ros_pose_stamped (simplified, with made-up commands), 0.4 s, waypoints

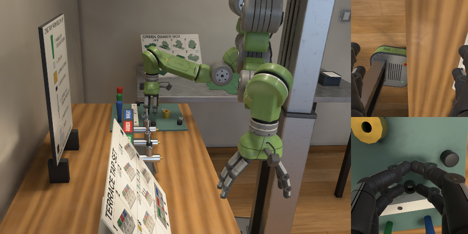R 449 -162 55, 0 0 -100, 0 100 0, 0, tips 18 -4 146, 18 8 146, -18 16 146, -18 -15 146. L 115 596 188, 0 0 -100, 99 13 0, 126, tips 18 74 147, 18 -74 147, -18 -74 147, -18 74 147. Base. Camera 278 1280 648, 4 -92 -39, -100 -6 4
right_pose: {position: {x: 0.4490, y: -0.1617, z: 0.0552}, orientation: {x: 0.001, y: -1.000, z: 0.001, w: 0.001}}
right_gripper: {position: 0.0000}
right_thumb: {thumb_x: 0.0184, thumb_y: -0.0044, thumb_z: 0.1464}
right_index: {index_x: 0.0184, index_y: 0.0081, index_z: 0.1463}
right_middle: {middle_x: -0.0184, middle_y: 0.0163, middle_z: 0.1464}
right_ring: {ring_x: -0.0184, ring_y: -0.0153, ring_z: 0.1462}
left_pose: {position: {x: 0.1150, y: 0.5962, z: 0.1883}, orientation: {x: -0.659, y: -0.752, z: 0.000, w: 0.001}}
left_gripper: {position: 0.1261}
left_thumb: {thumb_x: 0.0184, thumb_y: 0.0740, thumb_z: 0.1466}
left_index: {index_x: 0.0184, index_y: -0.0741, index_z: 0.1465}
left_middle: {middle_x: -0.0184, middle_y: -0.0741, middle_z: 0.1465}
left_ring: {ring_x: -0.0184, ring_y: 0.0741, ring_z: 0.1465}
base: {forward: 0.0000, left: 0.0000, turn_left: 0.000}

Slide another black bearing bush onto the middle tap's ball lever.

right_pose: {position: {x: 0.3984, y: -0.0380, z: 0.1259}, orientation: {x: -0.002, y: -1.000, z: -0.001, w: 0.001}}
right_gripper: {position: 0.0005}
right_thumb: {thumb_x: 0.0184, thumb_y: -0.0024, thumb_z: 0.1453}
right_index: {index_x: 0.0184, index_y: 0.0036, index_z: 0.1443}
right_middle: {middle_x: -0.0184, middle_y: 0.0119, middle_z: 0.1452}
right_ring: {ring_x: -0.0184, ring_y: -0.0098, ring_z: 0.1449}
left_pose: {position: {x: 0.1147, y: 0.5965, z: 0.1882}, orientation: {x: -0.659, y: -0.752, z: 0.000, w: 0.000}}
base: {forward: 0.0001, left: 0.0001, turn_left: 0.000}
